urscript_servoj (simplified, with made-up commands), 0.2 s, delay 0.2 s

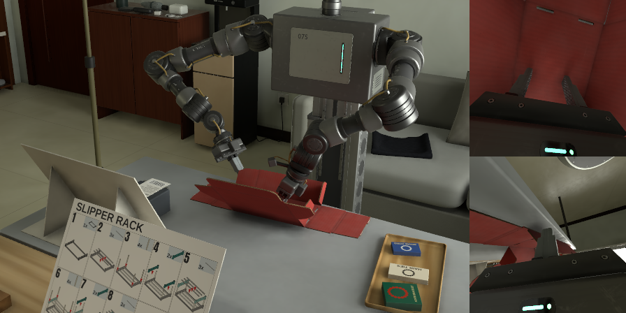R joints 47 64 -97 129 -18 -21 49, 320 -188 791, 20 64 -74, -95 30 0, 0. L joints 80 15 -117 100 -38 -11 -100, 448 9 778, 1 -41 -91, -100 -3 0, 60. Torso joints 740. Base. Camera 2063 701 1684, -82 -43 -39, -47 88 1
right: servoj([0.8156, 1.1099, -1.6945, 2.2593, -0.3194, -0.3710, 0.8534])
right: rq_move(255)
left: servoj([1.3971, 0.2642, -2.0387, 1.7432, -0.6595, -0.1913, -1.7519])
left: rq_move(116)
set_torso([0.740])
set_base([0.000, 0.000, 0.0000])

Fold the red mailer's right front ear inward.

right: servoj([1.0294, 0.9556, -1.6442, 2.1374, -0.5940, -0.2138, 0.9902])
right: rq_move(254)
left: servoj([1.3794, 0.2587, -2.0469, 1.7196, -0.6493, -0.1904, -1.7689])
left: rq_move(115)
set_torso([0.739])
set_base([0.000, 0.000, -0.0010])
